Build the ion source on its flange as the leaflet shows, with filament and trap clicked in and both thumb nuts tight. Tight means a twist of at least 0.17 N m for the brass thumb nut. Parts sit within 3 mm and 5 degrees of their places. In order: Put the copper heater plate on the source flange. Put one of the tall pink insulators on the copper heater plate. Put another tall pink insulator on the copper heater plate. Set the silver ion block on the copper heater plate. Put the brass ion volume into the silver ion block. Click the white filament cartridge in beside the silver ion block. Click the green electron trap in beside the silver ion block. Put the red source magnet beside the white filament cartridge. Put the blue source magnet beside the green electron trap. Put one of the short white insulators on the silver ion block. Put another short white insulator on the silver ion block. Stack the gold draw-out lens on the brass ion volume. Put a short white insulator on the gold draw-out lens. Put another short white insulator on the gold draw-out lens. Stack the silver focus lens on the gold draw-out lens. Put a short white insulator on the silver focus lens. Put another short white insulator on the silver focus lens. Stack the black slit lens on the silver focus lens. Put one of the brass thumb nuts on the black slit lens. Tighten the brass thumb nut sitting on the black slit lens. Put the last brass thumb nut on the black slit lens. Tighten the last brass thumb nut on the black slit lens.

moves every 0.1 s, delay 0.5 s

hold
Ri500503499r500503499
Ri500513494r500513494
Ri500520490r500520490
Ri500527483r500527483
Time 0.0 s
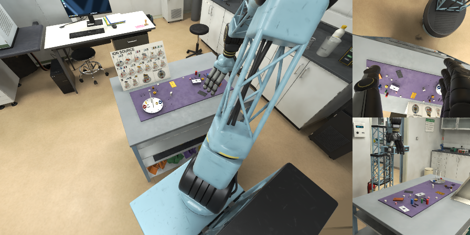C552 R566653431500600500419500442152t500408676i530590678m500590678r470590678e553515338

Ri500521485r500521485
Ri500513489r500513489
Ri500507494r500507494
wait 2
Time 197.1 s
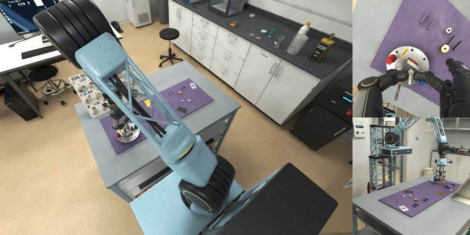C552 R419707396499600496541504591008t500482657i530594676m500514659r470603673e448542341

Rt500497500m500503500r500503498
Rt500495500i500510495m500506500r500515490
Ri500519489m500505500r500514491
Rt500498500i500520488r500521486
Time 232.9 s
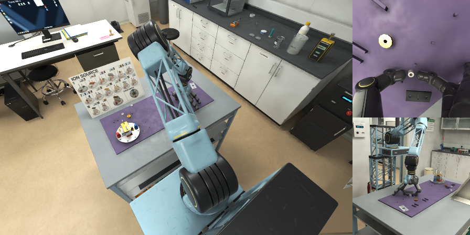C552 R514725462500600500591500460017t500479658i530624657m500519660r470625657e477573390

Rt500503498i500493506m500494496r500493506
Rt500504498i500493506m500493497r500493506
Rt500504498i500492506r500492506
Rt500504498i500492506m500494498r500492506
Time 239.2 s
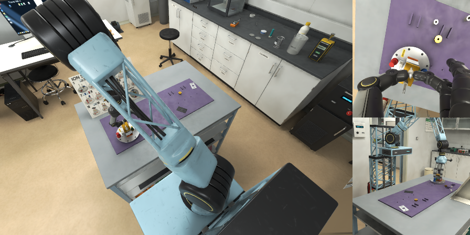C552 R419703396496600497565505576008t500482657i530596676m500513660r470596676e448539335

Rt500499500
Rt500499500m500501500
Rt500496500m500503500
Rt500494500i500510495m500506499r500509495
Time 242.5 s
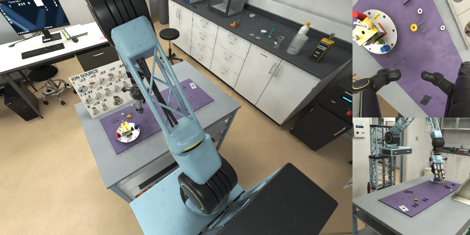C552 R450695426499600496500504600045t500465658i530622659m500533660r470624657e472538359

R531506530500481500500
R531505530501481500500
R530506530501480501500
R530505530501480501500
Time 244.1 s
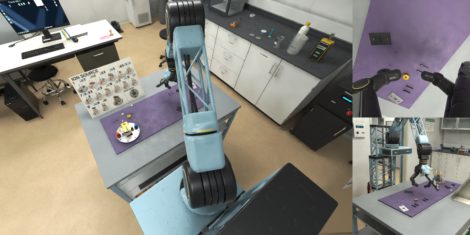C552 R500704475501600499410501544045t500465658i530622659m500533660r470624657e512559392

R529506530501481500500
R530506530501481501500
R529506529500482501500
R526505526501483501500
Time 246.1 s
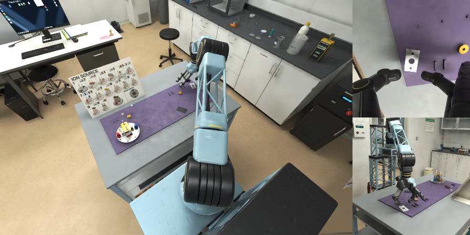C552 R536715511500600500407500464045t500465658i530622659m500533660r470624657e539595407

R500512500
R500507500
hold
Rt500499501i500502498m500498500r500500501
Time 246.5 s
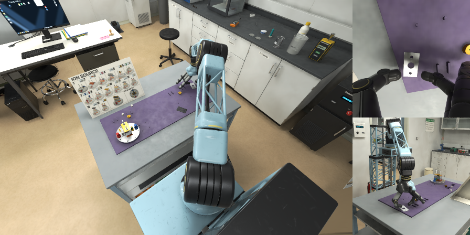C552 R536723509500600500405500470045t500465658i530622659m500533660r470624657e539598408

Rt500501500i500499500m500495499r500495504
Rt500505499i500495504m500491498r500493506
Rt500504499i500493506m500495499r500490509
Rt500499500i500506495m500504501r500505495
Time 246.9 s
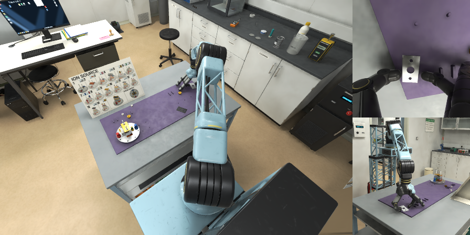C552 R536726509500600500404500471045t500465658i530622659m500533659r470624657e539600408

R501502500t500500501i500507494m500500502
Rm500497502
Rm500496501
Rm500495501
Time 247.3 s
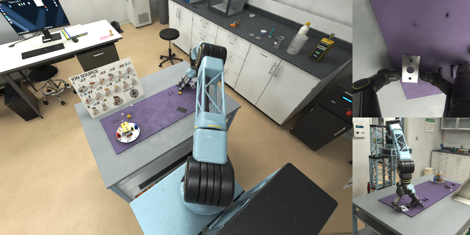C552 R536726509499600500404499471035t500468657i530618663m500526658r470618663e539600408

Rm500495500
Rm500495500
Rm500495500
Rt500503499m500498499r500499501
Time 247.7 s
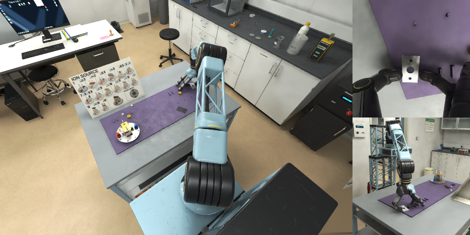C552 R536726509499600500404499471036t500468658i530624657m500527660r470624657e539600408

Rt500504499i500497502m500496498r500497503
Rt500505499i500496504m500495498r500496504
Ri500496504r500495504
Ri500493505m500494498r500493506
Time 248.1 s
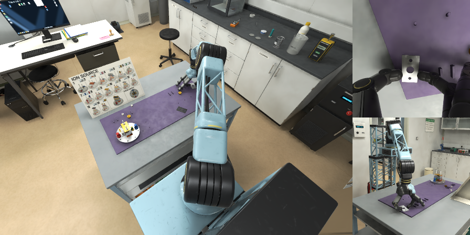C552 R536726509500600500404500471032t500468658i530625657m500524660r470624657e538600408

R499497499i500496503m500493498r500492506
R499491499
R500480499t500506498i500499501m500491497r500493505
R498470497t500507497i500501500m500490496r500493505
R489465489i500501499m500489495r500493505
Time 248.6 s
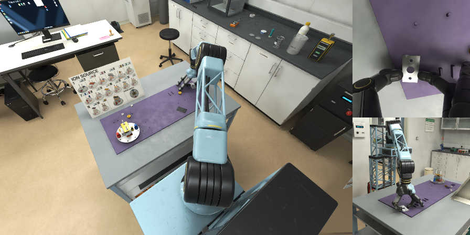C552 R536726509500600500404500471032t500469658i530620661m500524660r470620661e538600408

R479468479500499500500t500508497i500499501r500494504
R468477468500498500500i500496503m500488495r500496502
R462484460500497500500t500509496i500495504m500487494r500497502
R460490456499497500500i500497502m500486494r500496502
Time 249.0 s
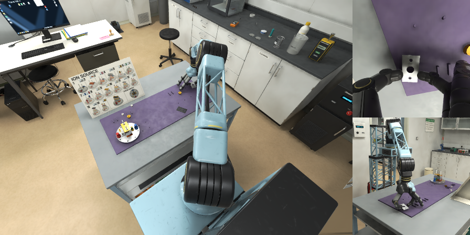C552 R535719508500600500404500471031t500469658i530614666m500524660r470611667e538594406

R459490457499497500500t500510496m500485493r500495503
R459490457499497500500i500499501
R458490457499497500500r500496502e475467481
R458490456499497500500e475470481
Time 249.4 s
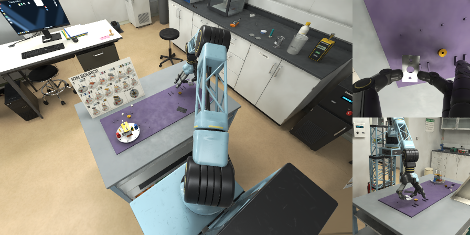C552 R524709497500600501405500468031t500469658i530611668m500524660r470605671e534576401

R458490457
R459490457499498500500i500499500r500497501
R459490457499497500500
R458490457499497500500i500498501r500497501
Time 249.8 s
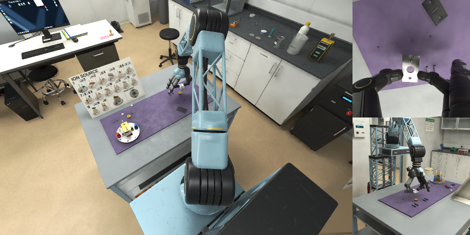C552 R507705480500600501406500465031t500469659i530608670m500524660r470600674e526561393

R458490457499497500500i500494503
R459490457499497500500
R459491456499497500500i500494503
R458491457499497500500t500510495i500494503
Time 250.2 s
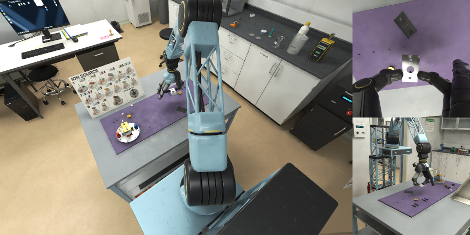C552 R490701462500600501408500461031t500469659i530607670m500524660r470596676e516549385

R458490457499497500500
R458490457
R458490456500497500500i500497501
R458490457500497500500
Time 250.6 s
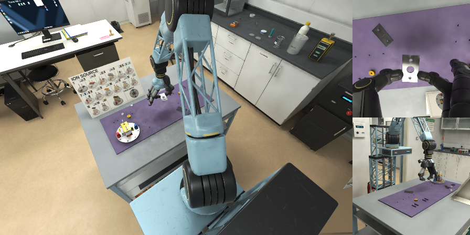C552 R473698445500600500409500458031t500469659i530601673m500524660r470595676e507541377

R458490457499497501500
R459490457499497501500
R460491457499497500500
R460491459500497500500
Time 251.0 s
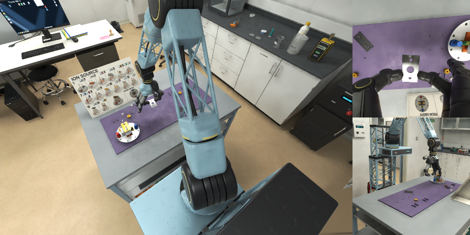C552 R456694428500600500411500455031t500469659i530596676m500524660r470595676e497534368

R462492461
R467492466500498500500
R471494470499498500500
R478501477e485500490
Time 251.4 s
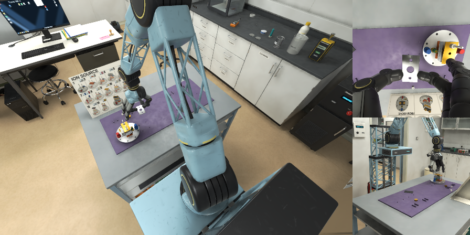C552 R439690411500600500413500451031t500469659i530595676m500524660r470595676e489530359

R485508484499499500500e485504496
R491513491
R496514496
R499509499
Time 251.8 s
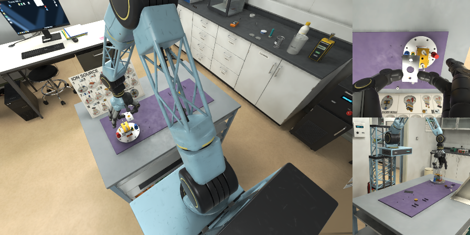C552 R425687396500600500414500448031t500469659i530595676m500524660r470595676e482527351

hold
hold
hold
R501500501
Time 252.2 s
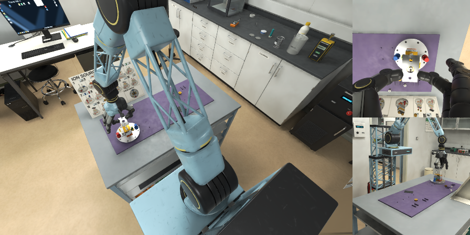C552 R421691392500600500415500447031t500469659i530595676m500524660r470595676e477529351

hold
hold
hold
hold
R500504501
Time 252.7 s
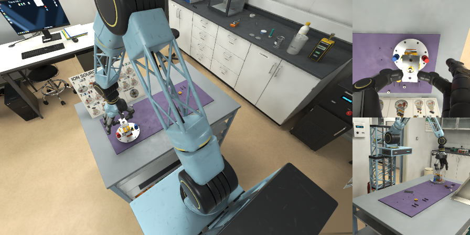C552 R421692392500600500415500447031t500469659i530595676m500524660r470595676e476530351

R499509503498500501500
R499512502
R500511502
R500507500
R500504501
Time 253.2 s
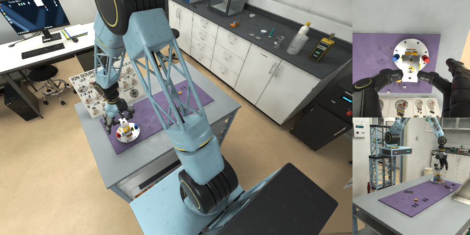C552 R421693392500600500415500447031t500469659i530595676m500524660r470595676e476530352

R500501501
R500501500
hold
hold
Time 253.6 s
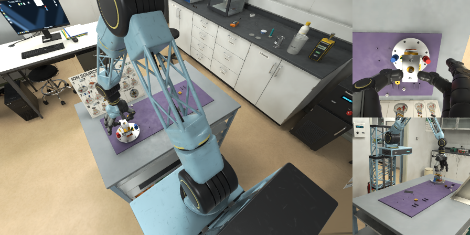C552 R421697393499600498415498447031t500470658i530595676m500524661r470595676e475533356

R500500499
R500501499
hold
hold
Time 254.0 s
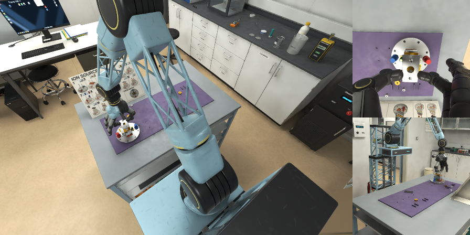C552 R420697393499600498415498447031t500470658i530595676m500524661r470595676e475533356

R500500500
hold
hold
hold
hold
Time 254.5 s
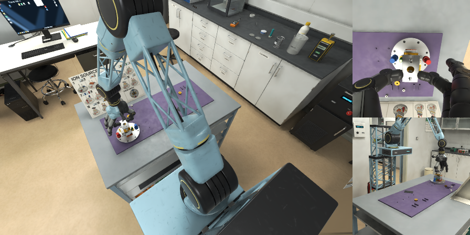C552 R420698392499600498415498447031t500470658i530595676m500524661r470595676e475534356

R500505501499499500500
R500510501497499500500
R500511501497500500500
R500508501t500508497m500488495
R500503500t500503499m500496498
Rt500499500m500501500
hold
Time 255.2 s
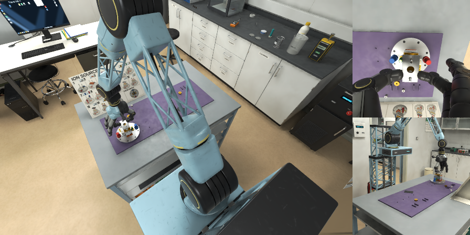C552 R420700393499600496415497447031t500470658i530595676m500524661r470595676e475535358

Rt500498500
Ri500504498m500503500r500504498
Rt500497500i500515492m500506500r500515492
Rt500499500i500517491m500505500r500520489
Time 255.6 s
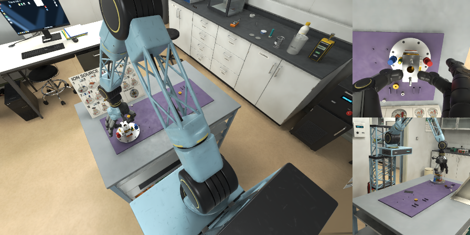C552 R420702393499600495415497447031t500469658i530595676m500524661r470595676e474537360

Ri500516490r500519488
Ri500515489r500515489
Ri500512491m500500499r500510492
Ri500508493
Ri500504497r500503497
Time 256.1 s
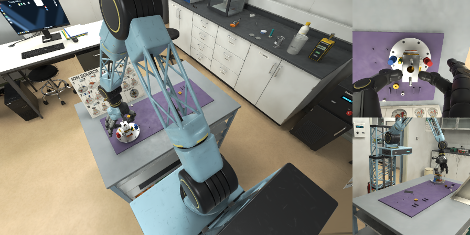C552 R420702393499600495415497447038t500467658i530604672m500529661r470604672e474537360

hold
hold
R500488501
R500477503500499500500
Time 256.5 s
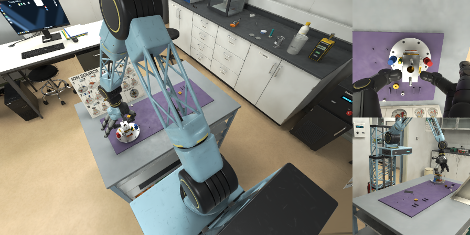C552 R420702393499600495415497447040t500467658i530622659m500530660r470622659e474537360

R500472511500497500500
R499478521500495500500t500502500m500498500
R497493536501492500500t500506500m500495500
R497507545501490500500
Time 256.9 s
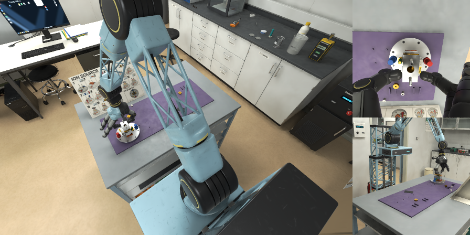C552 R420701393499600495415497447039t500467658i530625657m500530660r470624657e475536359

R498517551501489500500m500495500
R497520554501489500500t500503500m500496500
R497521553502488500500
R496521552502488500500t500499499
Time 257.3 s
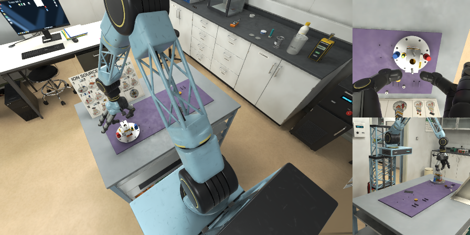C552 R420692399499600495418497443038t500468658i530625657m500529660r470624657e480534360

R497520550502488501500t500502498i500497502m500494498r500497503
R497518547502490501500t500502499i500500499m500500501r500501500
R498516542502491501500i500499500m500497499r500499501
R498514536502492501500t500501501i500502498m500503501r500501499
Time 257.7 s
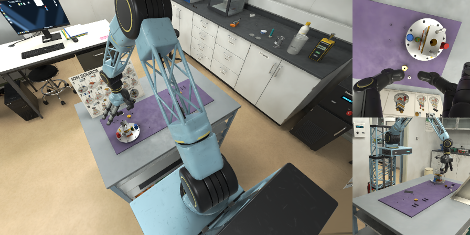C552 R419698419500600496428497431027t500473658i530625657m500523660r470624657e480546373

R498513530502493501500
R499513524502495500500i500501500
R499513514501497500500i500501500
R499513506501498500500
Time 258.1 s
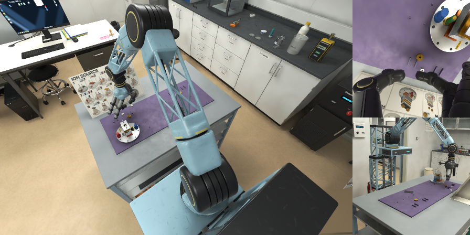C552 R418706439500600498440498420022t500475657i530623658m500520660r470624658e480560384

R500508502
hold
hold
hold
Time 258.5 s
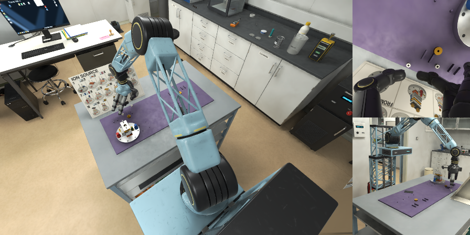C552 R418712451500600499447499415024t500475658i530625657m500522660r470624657e480569389

hold
hold
R499509499
R499518499
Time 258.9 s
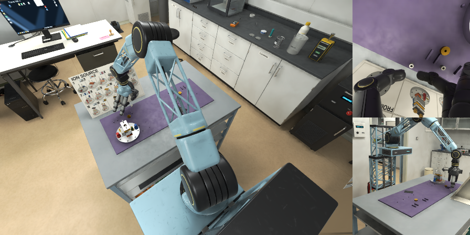C552 R418715452500600500448500414024t500475658i530625657m500523660r470624657e480570390

R499524499
R499522500
R500517499
R500512499
R501506500
hold
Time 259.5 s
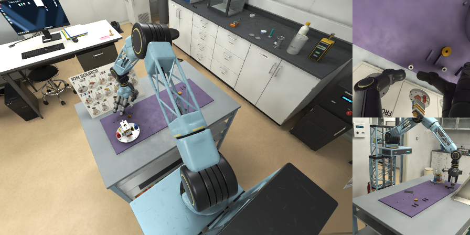C552 R417719451500600500448500414024t500475658i530625657m500523660r470624657e479574391

Rt500502500m500498500
Rt500505500m500495500
hold
Rt500504500m500495500
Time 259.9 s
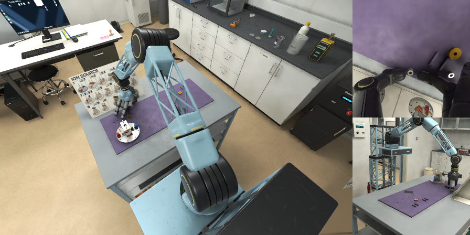C552 R417725451500600500448500415024t500475658i530625657m500523660r470624657e477577392

R500501499t500503500m500495500
Rt500503500m500495500
Rt500503500m500495500
Rt500504500m500495500
